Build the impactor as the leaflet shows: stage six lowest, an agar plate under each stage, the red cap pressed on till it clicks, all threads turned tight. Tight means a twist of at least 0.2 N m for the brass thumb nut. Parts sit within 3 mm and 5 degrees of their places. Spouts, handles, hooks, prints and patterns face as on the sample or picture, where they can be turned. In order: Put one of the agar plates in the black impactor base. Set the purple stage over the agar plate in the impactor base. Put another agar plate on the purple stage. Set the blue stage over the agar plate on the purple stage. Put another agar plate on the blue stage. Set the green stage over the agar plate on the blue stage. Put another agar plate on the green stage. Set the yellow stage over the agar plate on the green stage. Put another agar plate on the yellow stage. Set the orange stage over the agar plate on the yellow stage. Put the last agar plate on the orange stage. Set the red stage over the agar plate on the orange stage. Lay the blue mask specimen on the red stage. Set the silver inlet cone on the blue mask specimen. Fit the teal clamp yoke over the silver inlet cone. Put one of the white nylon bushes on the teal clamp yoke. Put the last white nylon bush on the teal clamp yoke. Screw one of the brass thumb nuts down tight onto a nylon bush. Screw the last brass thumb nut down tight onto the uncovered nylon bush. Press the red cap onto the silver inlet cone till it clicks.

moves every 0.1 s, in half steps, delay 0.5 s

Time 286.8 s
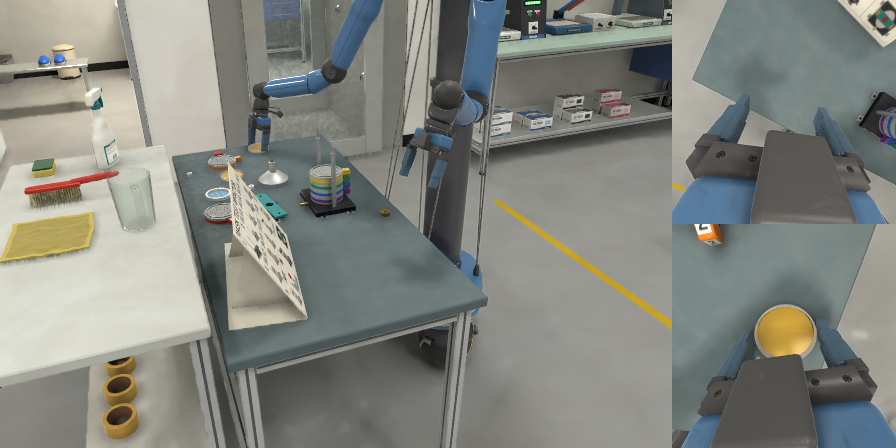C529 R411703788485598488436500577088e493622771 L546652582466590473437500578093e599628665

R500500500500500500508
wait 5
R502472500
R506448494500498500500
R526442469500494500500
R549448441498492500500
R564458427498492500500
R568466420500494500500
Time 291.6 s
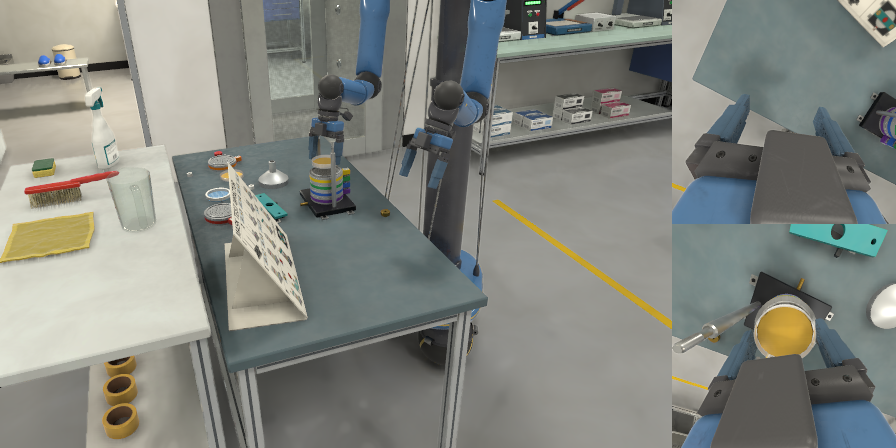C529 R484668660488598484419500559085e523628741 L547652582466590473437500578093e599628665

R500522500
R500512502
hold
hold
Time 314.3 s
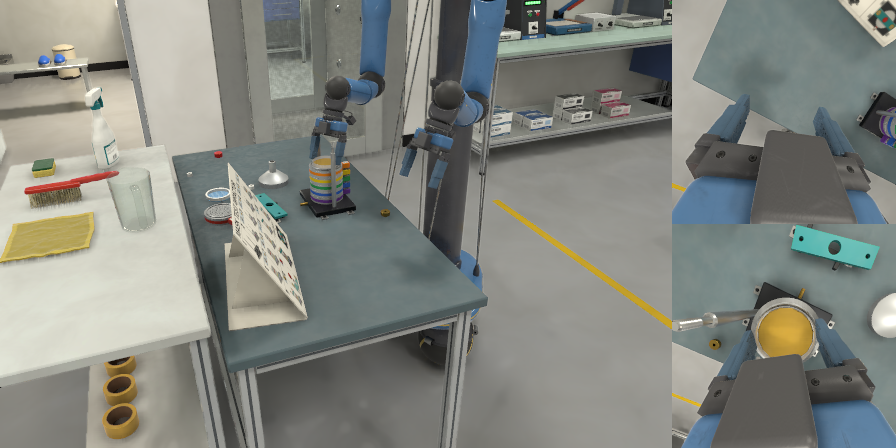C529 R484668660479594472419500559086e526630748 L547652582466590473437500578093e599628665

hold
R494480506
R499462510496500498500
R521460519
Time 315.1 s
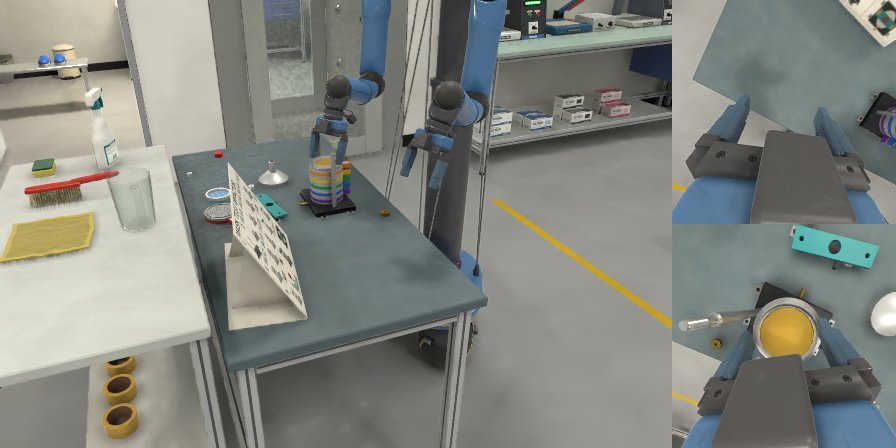C529 R484666660479594473419499559094e526630748 L547652581466590473437500578093e599628665

R516470577
R480470581
R456470576
R439468569
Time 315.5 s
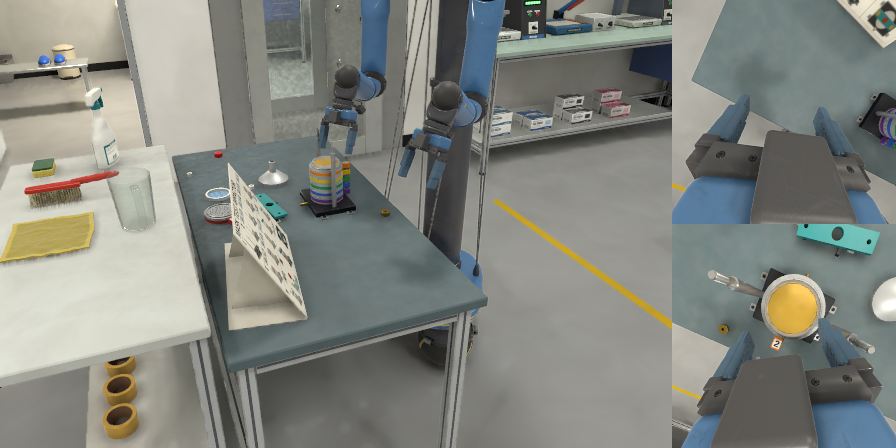C529 R494660666480594472419501559094e529631753 L546652581466590473438500578093e599628665

R431466562
R423468552
R416470542
R416472532
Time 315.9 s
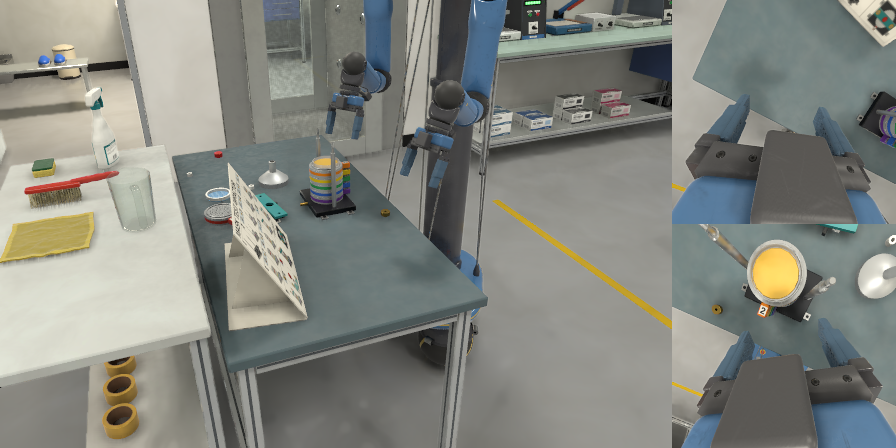C529 R496653682480594471419501559094e534630767 L547652582466590473437500578093e599628665

R419474526
R439478519
R461484514
R480490509
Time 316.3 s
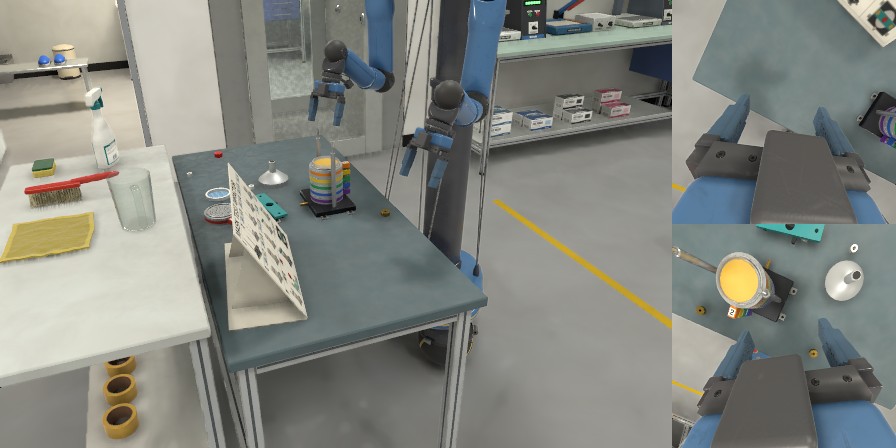C529 R481646695480594471419501559094e537630767 L547651582466590473437500578093e599628665

hold
hold
hold
hold
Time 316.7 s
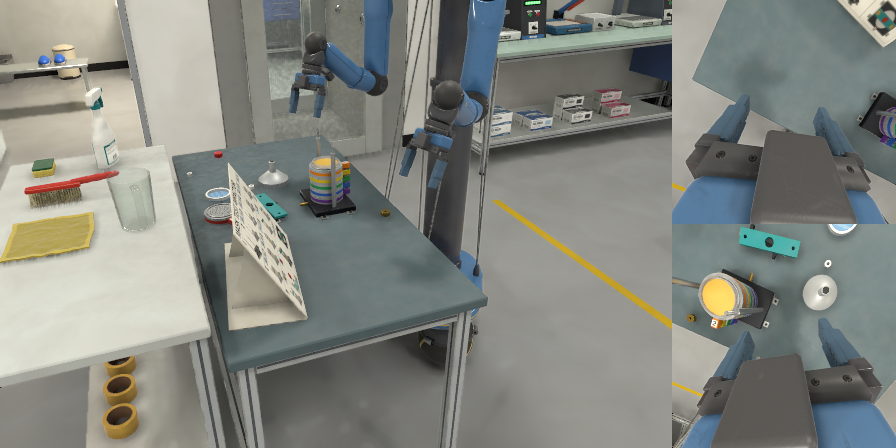C529 R466641700480594471419501559094e531631759 L546652582466590473437500578093e599628665

B500503496
R500500500 B500506489
B499511481
B499515473
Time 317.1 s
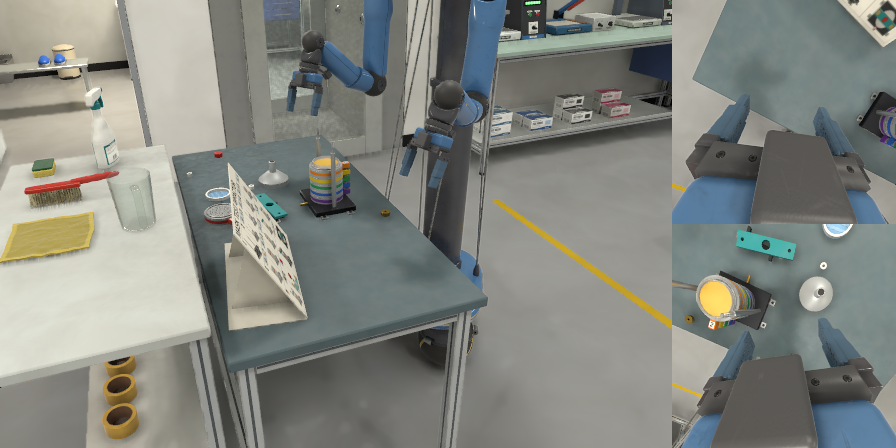C529 R465640701480594471419501559094e529631758 L547652582466590473437500578093e599628665

B499519466
B499522459
B498526453
B499529446
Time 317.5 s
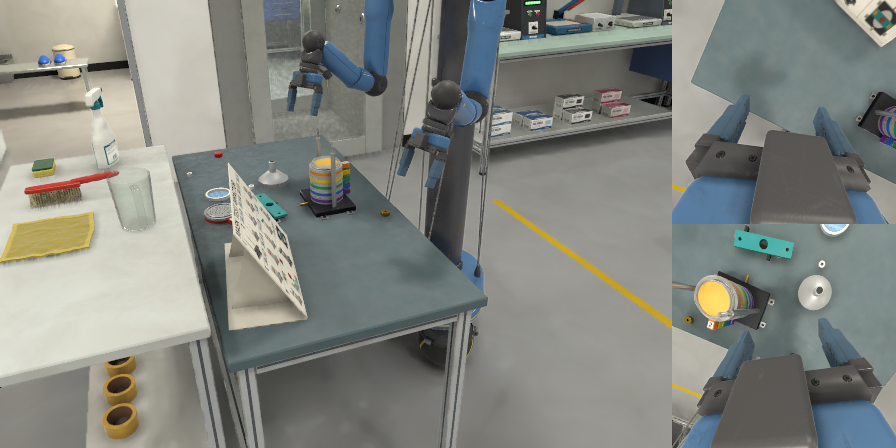C529 R465641703479594472421501561094e530631758 L544652582465590473439500579093e599628664

B499532440
B499535435
B499538431
B499540427
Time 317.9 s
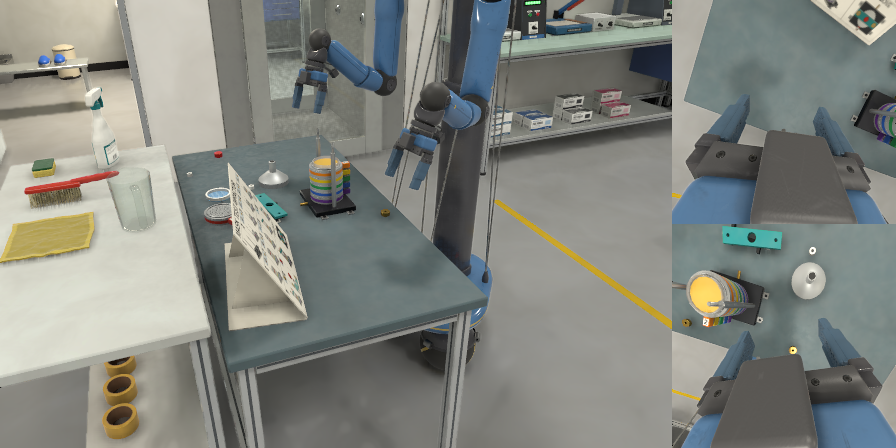C529 R469641710476594474428501569094e539631758 L534652581463590478449500586093e598628657

B499542424
B499543421
B499544419
B499544418
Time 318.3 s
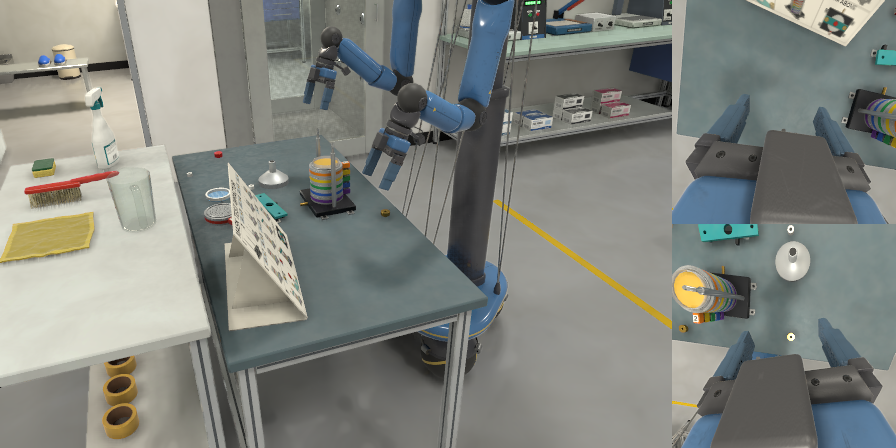C529 R477641723472594479442501582094e554631756 L516651583459590485466500594093e593628646

B499544418
B500544419
B500544421
B499543422
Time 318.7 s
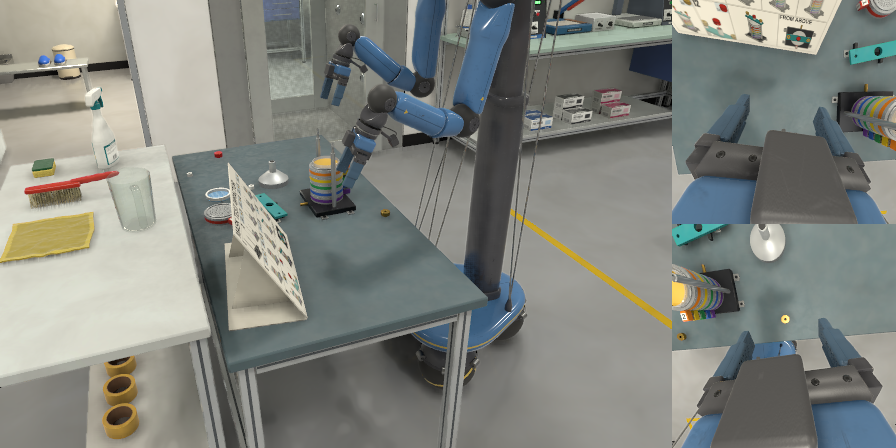C529 R490641735468594486463501593094e572631749 L495651590457590495489500599093e585628634

B499541425
B499539428
B499536432
B499533437
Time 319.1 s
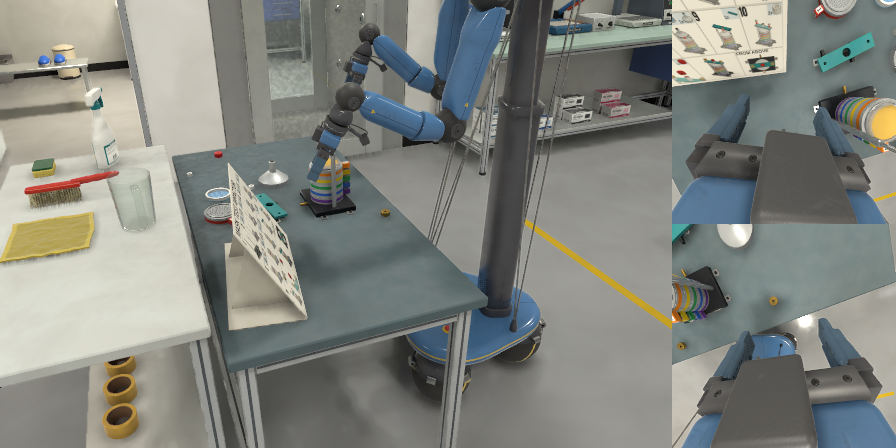C529 R506640745465594495488501599094e590631738 L475651603457590506514500599093e573628623

B499531443
B498528449
B498524455
B499520462
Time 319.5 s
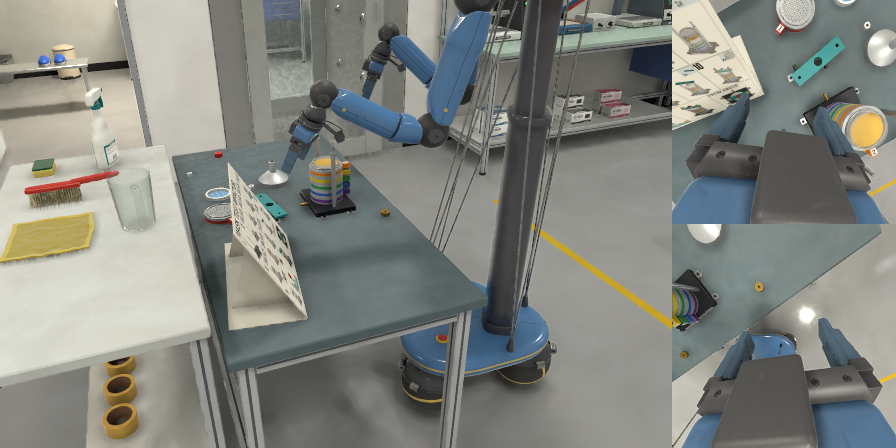C529 R523640749465594503511501599094e603631724 L460652619459590516536500593093e560628615

B499517469
B499513477
B499508485
B500504492
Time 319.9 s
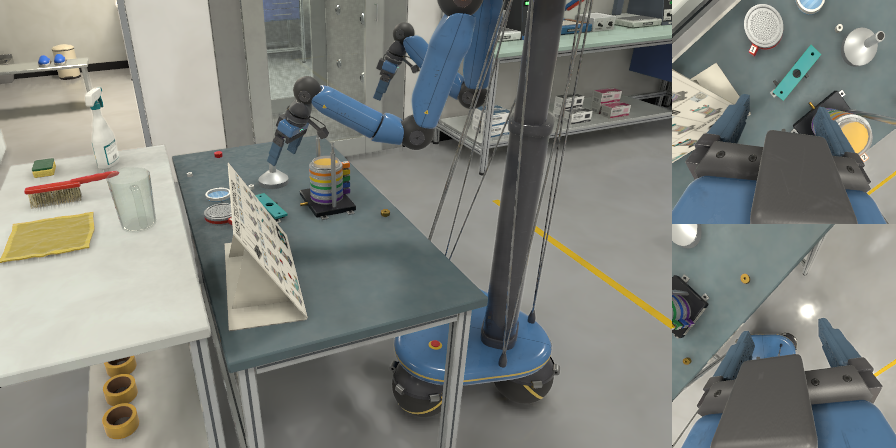C529 R535641751466594509527501596094e610631711 L452652632463590523552500586093e549628612

hold
hold
hold
hold
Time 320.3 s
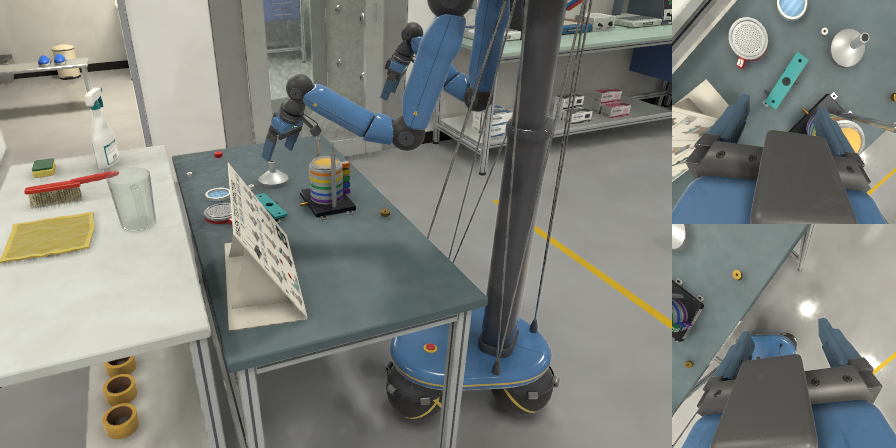C529 R542641750467594512536501593094e614631703 L448652640465590526559500581093e543628611

hold
hold
R500506500e500508500 L500506500e500508500
R500518500e500520500 L500518500e500520500
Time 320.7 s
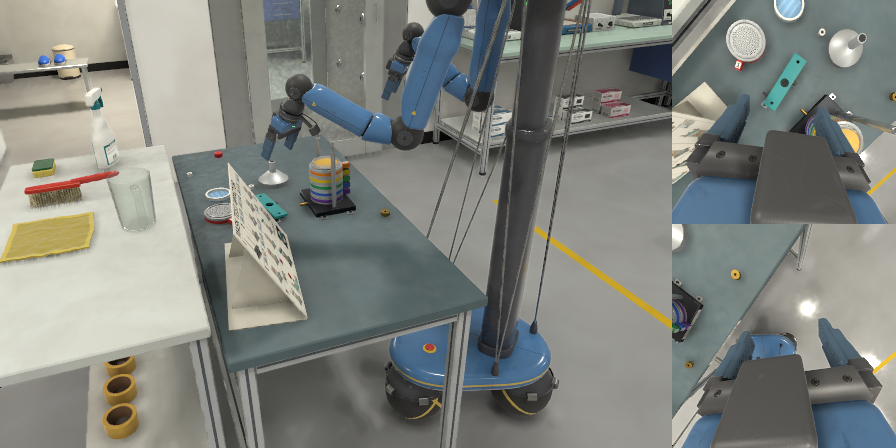C529 R543641751467594512537501593094e614631703 L448652641465590526559500580093e542628611

R500532500e500532500 L500530500e500532500
R500540500e502538500 L500540500e500538500
R500548500e506540496 L500550500e504542500
R500548500e504540496 L500548500e504542500
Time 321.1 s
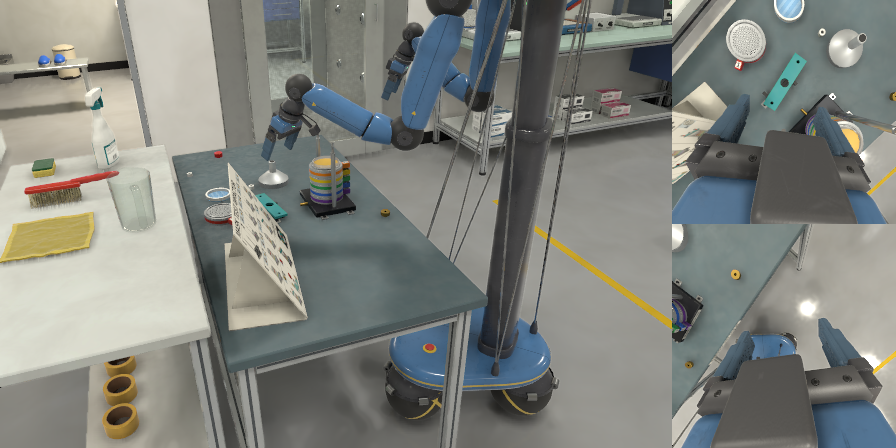C529 R543641750467594512537501593094e614631703 L448652641465590526559500580093e542628611

R502542500e502540498 L500540500e500540500
R502540500e500540500 L500538500e500540500
R500540500e500540500 L500538500e500540500
R500540500e500540500 L500540500e500540500
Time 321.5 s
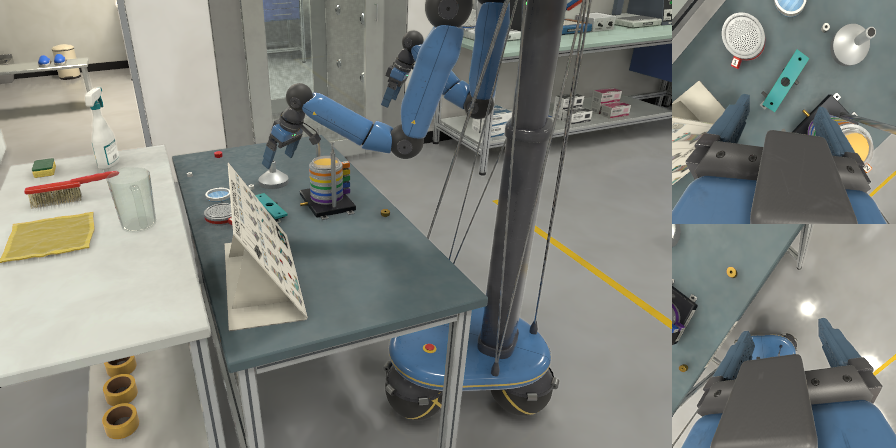C529 R543649750467594512537501593094e614637702 L448660641465590526559500580093e542634611

R500540500e500540500 L500540500e500540500
R500540500e500540500 L500540500e500540500
R500538500e500540500 L502538500e500540500
R500538500e500540500 L502538500e500540500
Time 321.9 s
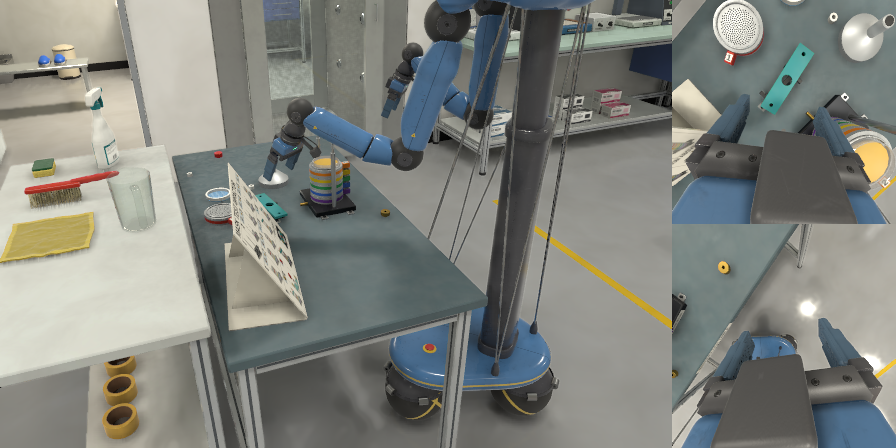C529 R543659750467594512537501593094e615646702 L448669641465590526559500580093e542643611

R500538500e500540500 L500538500e500540500
R500538500e500540500 L500538500e498540500
R500538500e500540500 L500538500e500540500
R500536500e498540500 L500536500e500540500
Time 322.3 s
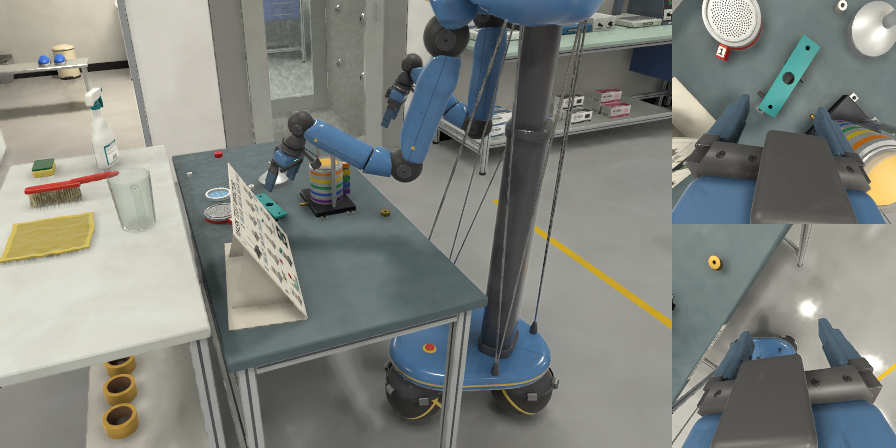C529 R543668750467594512537501593094e615655702 L448679641465590526559500580093e542652611

R500530500e496540504 L500530500e496540500
R500518500e494532504 L500518500e496530500
R500506500e496514502 Le498514500
hold
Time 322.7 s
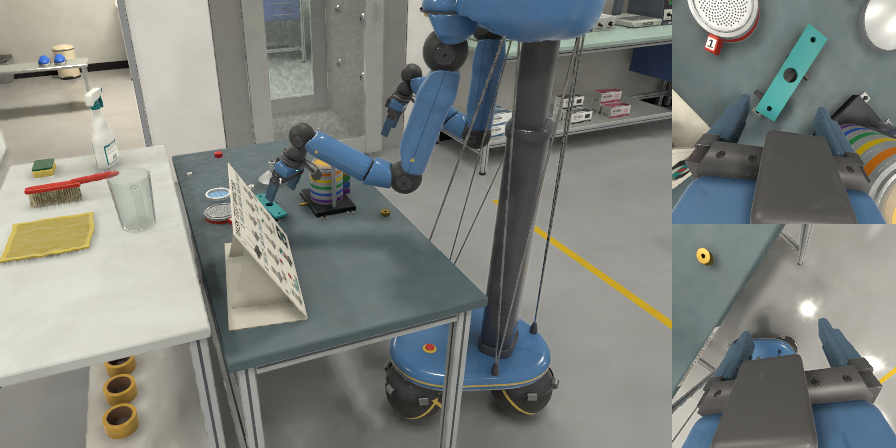C529 R543676750467594512537501593094e615664702 L448687641465590526560500580093e542661611

hold
hold
hold
L475492489496504492497
